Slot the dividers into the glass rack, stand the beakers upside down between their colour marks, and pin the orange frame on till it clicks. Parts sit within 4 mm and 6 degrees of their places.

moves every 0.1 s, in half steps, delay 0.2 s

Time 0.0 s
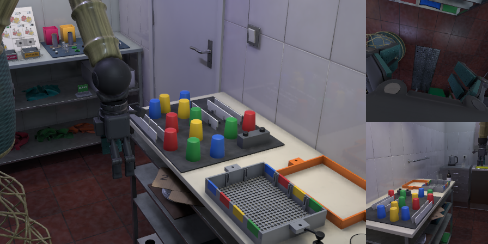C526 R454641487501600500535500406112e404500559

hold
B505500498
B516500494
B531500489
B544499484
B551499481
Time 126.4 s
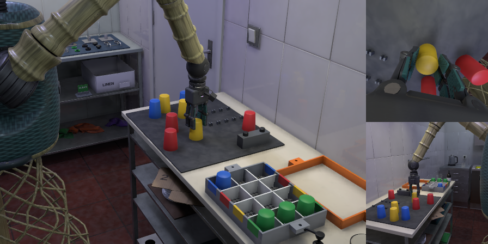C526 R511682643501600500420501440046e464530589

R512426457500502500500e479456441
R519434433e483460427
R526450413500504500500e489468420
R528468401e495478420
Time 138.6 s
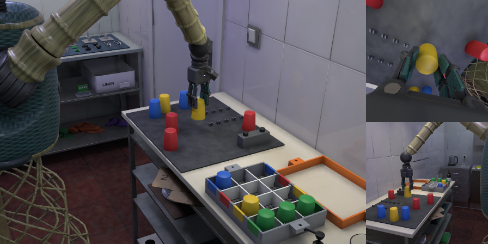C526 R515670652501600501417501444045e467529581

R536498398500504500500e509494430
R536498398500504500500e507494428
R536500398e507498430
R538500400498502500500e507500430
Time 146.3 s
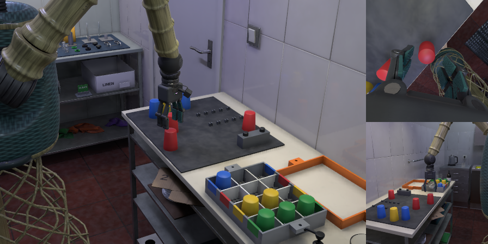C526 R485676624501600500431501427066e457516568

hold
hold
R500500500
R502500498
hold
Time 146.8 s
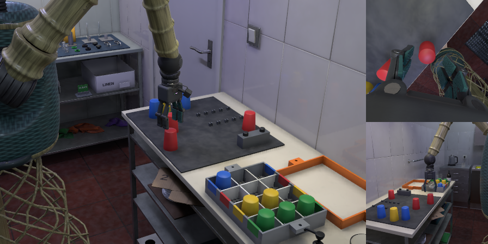C526 R485676623501600500431501427066e457516568

R500500500
hold
hold
R498518500
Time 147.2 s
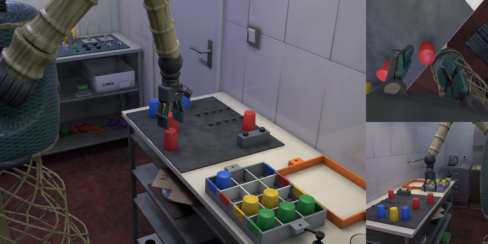C526 R485676623501600500431501427066e457516567

R500536500
R500544502
R500542502
R498532500
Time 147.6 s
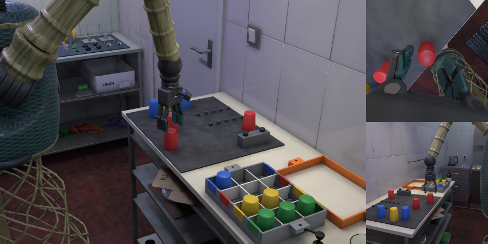C526 R486682623501600500431501427066e460519572

R500520500
R500510500
hold
hold
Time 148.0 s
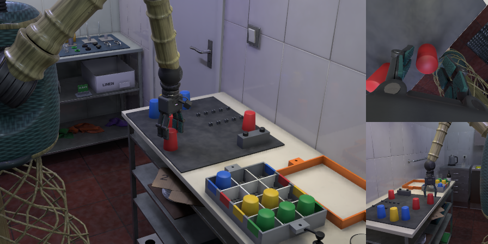C526 R485688623501600500431501427066e461522577

R498498500500500500476
Re504502492
hold
hold
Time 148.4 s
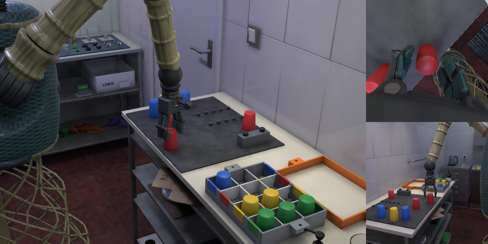C526 R485687623501600500431501427050e462522576

R500498500
R500486500
R500468498
R504446492
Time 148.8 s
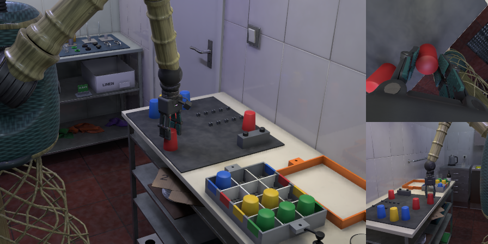C526 R485687623501600500431501427045e461522575

R509430484
R522426461500504500500e478468411
R535430438500508500500e482474395
R547446422500508500500e486484397
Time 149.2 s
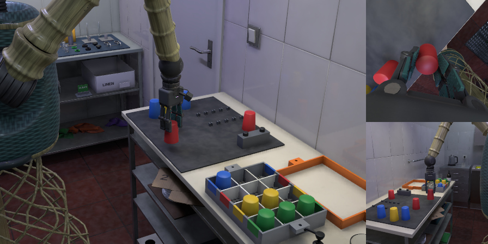C526 R488672619501600500430501428045e456514561

R550464414500510500500e488494406
R552478410498510502500e492502414
R554484406498510500500e495506420
R556492404500510500500e497508426
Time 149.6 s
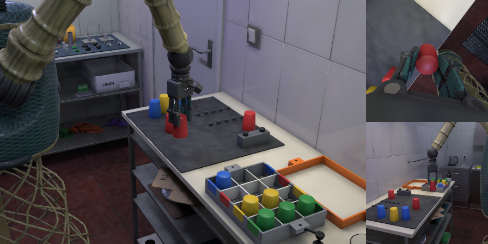C526 R497664603501600501426501433045e454513539

R554496404500512500500e499514430
R554500406498512500500e497516434
R554500406498510498500e497518438
R554498406498510498500e497518440
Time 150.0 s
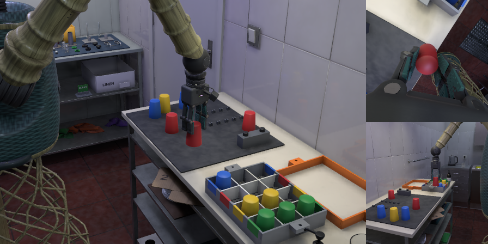C526 R510662579500600501420501440045e453516522

R556498406498510498500e498520442
R554500406498510500500e498524444
R554500406498510500500e498524448
R554500406498510498500e498524452
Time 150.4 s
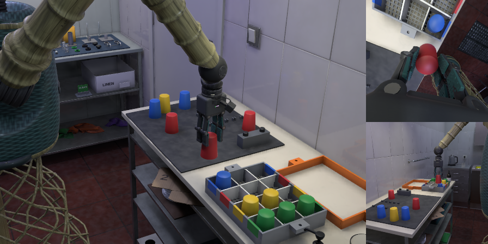C526 R521662560500600501416501445045e452521507

R552502410500510498500e500526456
R545510424500510500500e505526466
R535522438498508500500e513528475
R524536459
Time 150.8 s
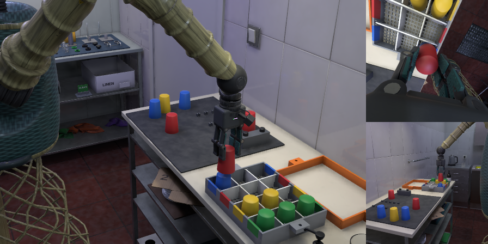C526 R533663537500600501412500453045e452527497

R515546475498502498500
R506540490
R502524498
R500510502
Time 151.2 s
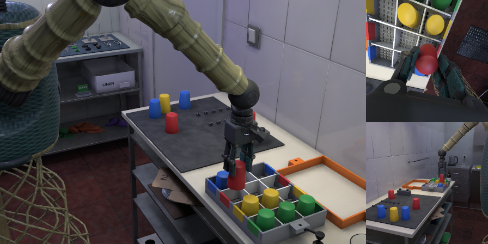C526 R537672531500600500411500455045e457533495

hold
R498498502
hold
hold
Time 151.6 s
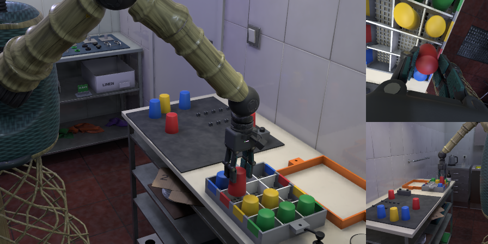C526 R537674531500600500411500455045e458533496

hold
hold
R498498502
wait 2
R500498502
hold
R500508502
R498524502e510516498
R498540502
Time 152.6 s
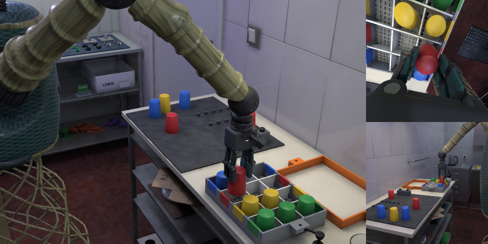C526 R537674531501600500411500455045e458533496

R500554500
R500550500
R498536500
R498520502
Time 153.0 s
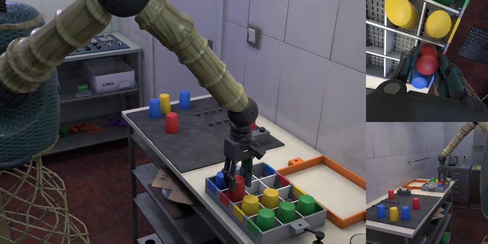C526 R537686531500600500411500455045e463538498

R498510502
R500504502
R500502500
R500500500500502500512
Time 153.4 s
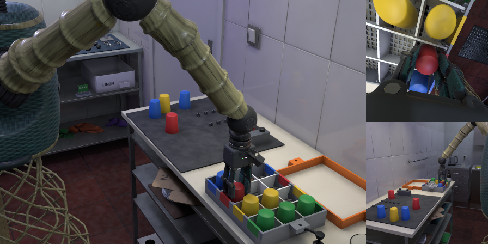C526 R537688531500600500411500455045e465540499

hold
R500500502500500500500
hold
hold
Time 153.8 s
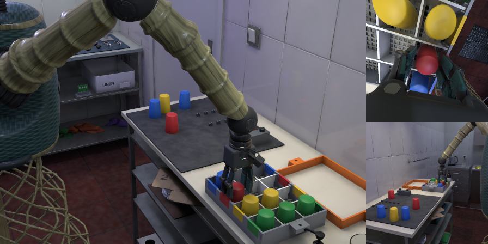C526 R537688531500600500411500455057e465540499

R498498500
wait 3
R500476502e487492487
R498452504
R493448512500496500500
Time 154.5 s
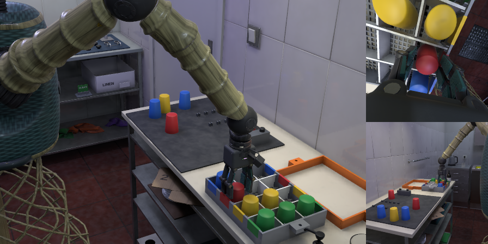C526 R537686531500600500411500455057e464540498

R487460529500492500500
R482472557500486500500
R475482577500482500500e501480532
R470488593500478500500e508484540
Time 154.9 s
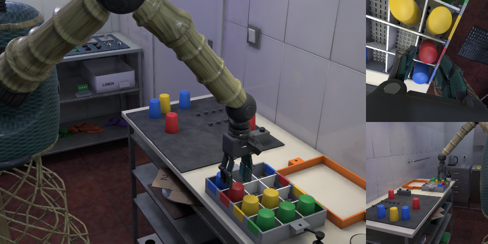C526 R535678536501600500413501451057e460533500

R464492600500474500510e512486548
R464496604500474500500e514488553
R464500604500474500500e516490555
R464502604500474502500e516492555
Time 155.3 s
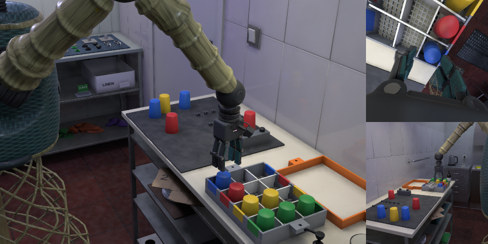C526 R529676556501600500423501436067e462530511

R464500602502474502500e516494557
R464498602502474500500e514496557
R464498602502474500500e514498557
R464500604500474500500e515500561
